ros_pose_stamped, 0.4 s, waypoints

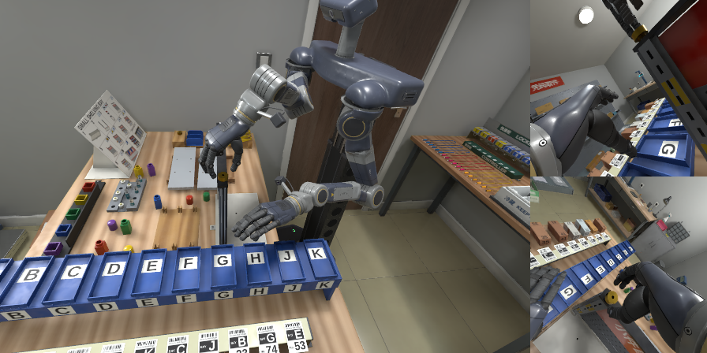R 522 284 1211, 2 -1 -100, 99 16 2, 42, tips 15 18 125, 24 75 126, 7 75 126, -10 40 66, -21 39 60. L 481 393 1071, 74 22 -63, -58 -26 -77, 96, tips 15 12 123, 21 -106 124, 4 -106 125, -13 -107 122, -28 -104 102. Base. Camera 638 808 1610, -33 -72 -61, -94 34 10
right_pose: {position: {x: 0.5219, y: 0.2839, z: 1.2113}, orientation: {x: 0.647, y: 0.762, z: 0.002, w: 0.010}}
right_gripper: {position: 0.0420}
right_thumb: {thumb_x: 0.0147, thumb_y: 0.0183, thumb_z: 0.1246}
right_index: {index_x: 0.0236, index_y: 0.0751, index_z: 0.1259}
right_middle: {middle_x: 0.0066, middle_y: 0.0754, middle_z: 0.1258}
right_ring: {ring_x: -0.0100, ring_y: 0.0404, ring_z: 0.0657}
right_little: {little_x: -0.0213, little_y: 0.0389, little_z: 0.0597}
left_pose: {position: {x: 0.4808, y: 0.3925, z: 1.0709}, orientation: {x: -0.747, y: 0.507, z: -0.272, w: 0.334}}
left_gripper: {position: 0.0960}
left_thumb: {thumb_x: 0.0151, thumb_y: 0.0120, thumb_z: 0.1231}
left_index: {index_x: 0.0211, index_y: -0.1057, index_z: 0.1242}
left_middle: {middle_x: 0.0040, middle_y: -0.1062, middle_z: 0.1253}
left_ring: {ring_x: -0.0125, ring_y: -0.1069, ring_z: 0.1215}
left_little: {little_x: -0.0281, little_y: -0.1044, little_z: 0.1022}
base: {forward: 0.0000, left: 0.0000, turn_left: 0.000}

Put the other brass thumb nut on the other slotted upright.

right_pose: {position: {x: 0.5216, y: 0.2841, z: 1.2263}, orientation: {x: 0.647, y: 0.762, z: 0.002, w: 0.010}}
right_gripper: {position: 0.0421}
right_thumb: {thumb_x: 0.0148, thumb_y: 0.0184, thumb_z: 0.1246}
right_index: {index_x: 0.0235, index_y: 0.0751, index_z: 0.1260}
right_middle: {middle_x: 0.0065, middle_y: 0.0755, middle_z: 0.1258}
right_ring: {ring_x: -0.0096, ring_y: 0.0405, ring_z: 0.0654}
right_little: {little_x: -0.0210, little_y: 0.0394, little_z: 0.0591}
left_pose: {position: {x: 0.4807, y: 0.3924, z: 1.0710}, orientation: {x: -0.747, y: 0.507, z: -0.272, w: 0.334}}
base: {forward: 0.0000, left: 0.0001, turn_left: 0.000}
